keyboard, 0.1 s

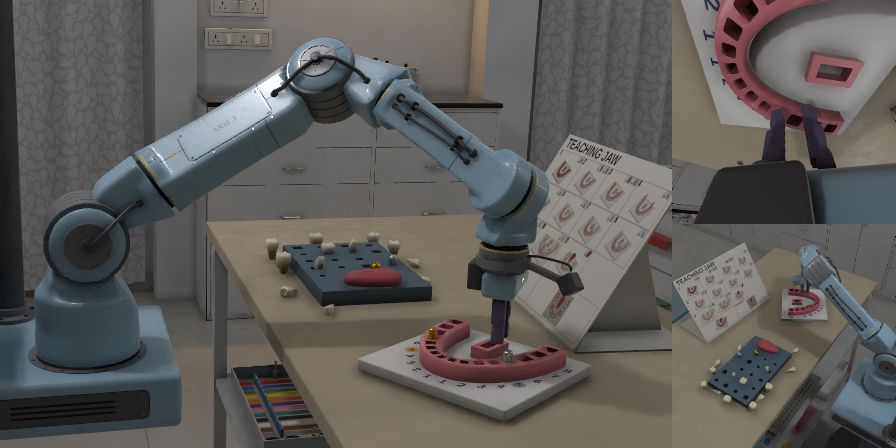R 228 421 1205, 1 100 0, 36 0 93, 18. Base. Camera 494, 1 23 97, 100 -3 0

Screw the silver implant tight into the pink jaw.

> a6 r2 w22 q5
